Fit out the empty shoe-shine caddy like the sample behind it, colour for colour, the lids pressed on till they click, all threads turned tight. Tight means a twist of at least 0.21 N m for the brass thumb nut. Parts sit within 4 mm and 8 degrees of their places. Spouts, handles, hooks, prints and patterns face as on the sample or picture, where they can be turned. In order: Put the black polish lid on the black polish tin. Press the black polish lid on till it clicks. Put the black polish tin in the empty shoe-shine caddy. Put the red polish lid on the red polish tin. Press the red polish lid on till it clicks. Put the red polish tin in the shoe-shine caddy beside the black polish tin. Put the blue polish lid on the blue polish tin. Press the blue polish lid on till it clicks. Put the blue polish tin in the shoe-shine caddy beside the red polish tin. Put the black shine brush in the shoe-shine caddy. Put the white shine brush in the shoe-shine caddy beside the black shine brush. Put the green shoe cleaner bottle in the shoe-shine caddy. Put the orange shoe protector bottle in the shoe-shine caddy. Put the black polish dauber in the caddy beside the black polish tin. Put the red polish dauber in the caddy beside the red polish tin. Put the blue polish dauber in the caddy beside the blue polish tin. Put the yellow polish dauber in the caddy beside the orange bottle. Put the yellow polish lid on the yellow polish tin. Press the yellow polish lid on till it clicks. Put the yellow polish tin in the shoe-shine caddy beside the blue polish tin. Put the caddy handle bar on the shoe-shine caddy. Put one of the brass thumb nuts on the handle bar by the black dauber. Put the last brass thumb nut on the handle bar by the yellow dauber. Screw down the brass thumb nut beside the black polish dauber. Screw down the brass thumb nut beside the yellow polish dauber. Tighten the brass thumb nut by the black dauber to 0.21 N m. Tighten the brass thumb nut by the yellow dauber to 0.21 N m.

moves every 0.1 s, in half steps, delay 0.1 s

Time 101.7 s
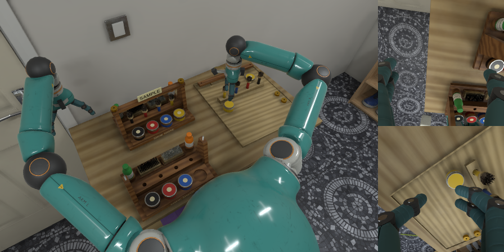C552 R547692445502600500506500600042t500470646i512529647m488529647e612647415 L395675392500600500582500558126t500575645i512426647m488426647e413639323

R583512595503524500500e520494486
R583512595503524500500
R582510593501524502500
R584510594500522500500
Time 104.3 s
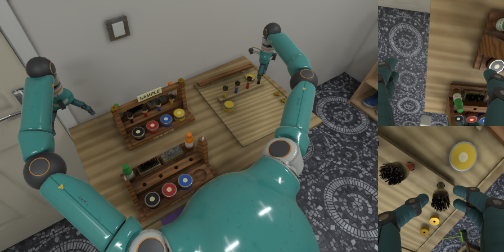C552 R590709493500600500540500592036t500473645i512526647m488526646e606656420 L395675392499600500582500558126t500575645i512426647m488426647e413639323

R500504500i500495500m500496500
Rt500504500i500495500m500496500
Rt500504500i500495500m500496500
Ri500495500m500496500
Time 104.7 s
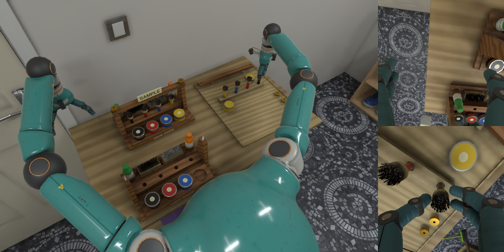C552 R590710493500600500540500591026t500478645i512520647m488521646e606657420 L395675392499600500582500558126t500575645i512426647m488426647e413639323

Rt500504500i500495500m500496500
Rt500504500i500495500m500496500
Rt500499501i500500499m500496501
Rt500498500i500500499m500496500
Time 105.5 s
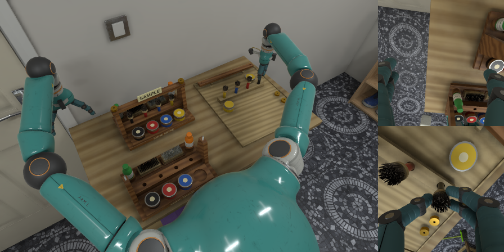C552 R590709493500600500540500592018t500481645i512515646m488516646e606657420 L395675392499600500582500558126t500575645i512426647m488426647e413639323

R500456500t500507498i500493498m500495499
R493426495
R483406489t500508497m500495498
R464402473
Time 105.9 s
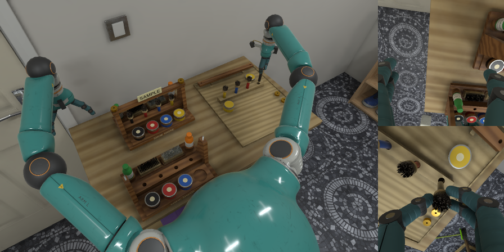C552 R590700493500600500540500592017t500481645i512515647m488516646e604653420 L395675392499600500582500558126t500575645i512426647m488426647e413639323

R444410458
R424434444500498500500t500509497i500492497m500494498e514472488
R410462434t500510497i500491497m500493498e517480489
R404484427498496501500
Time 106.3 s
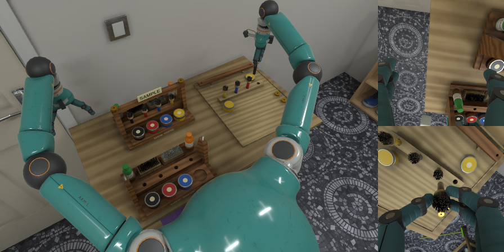C552 R576680483500600501539499592017t500482645i512515647m488516646e605646419 L395675392499600500582500558126t500575645i512426647m488426647e413639323

R404498424498496501500
R403504419498496501500
R403504419498494501500
R405502418498494501500
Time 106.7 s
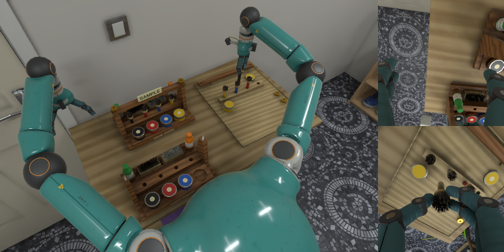C552 R555680466500600501537499593017t500482645i512515647m488516646e607645418 L395675392499600500582500558126t500575645i512426647m488426647e413639323

R406502414498494501500
R409502414498494501500e469494510
R411504413498494501500
R413502409500494500500
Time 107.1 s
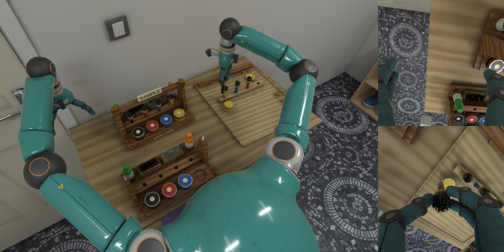C552 R535680448500600500532500595017t500482645i512515647m488516646e602645420 L395675392499600500582500558126t500575645i512426647m488426647e413639323

R415502409500494500500
R417502408498494501500i500490496
R418502407498494501500e434494511
R420502405498494501500e426490508
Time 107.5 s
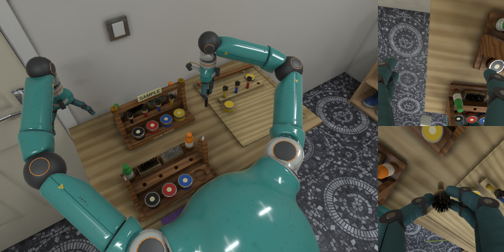C552 R517681428500600500528500596016t500482645i512515647m488516646e590645423 L395675392499600500582500558126t500575645i512426647m488426647e413639323

R420502402498494501500e420490505
R423502400498494501500
R426502400
R428504399500496500500
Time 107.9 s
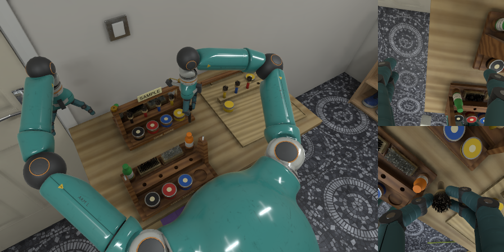C552 R500681407500600500524500597016t500482645i512515646m488516646e572643425 L395675392499600500582500558126t500575645i512426647m488426647e413639323

R429502398500494500500
R431502396498494501500e406484472
R433502396498494501500
R437502394
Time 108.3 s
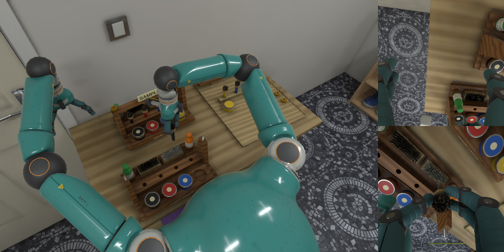C552 R486682388501600500521500598016t500482645i512515646m488516646e551640421 L395675392499600500582500558126t500575645i512426647m488426647e413639323

R435504392501496502500
R438508393501496502500
R444516393498496501500
R451534405
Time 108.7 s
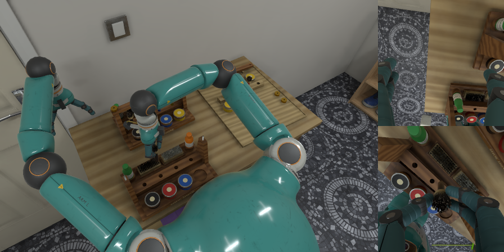C552 R471683362501600501517499598016t500482645i512515646m488516646e530638410 L395675392499600500582500558126t500575645i512426647m488426647e413639323

R461550426498498501500e443514454
R477552454e468514475
R490544479e486518493
R499526496
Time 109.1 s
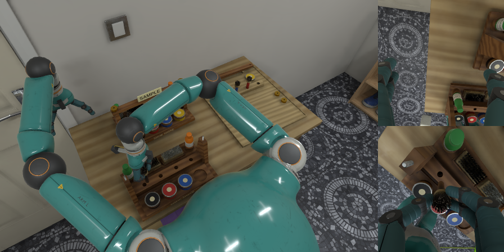C552 R464693348501600500516500599016t500482645i512515646m488516646e517640401 L395675392500600500582500558126t500575645i512426647m488426647e413639323

R500508500
hold
hold
R490508503501500502500
R482516507503500503500
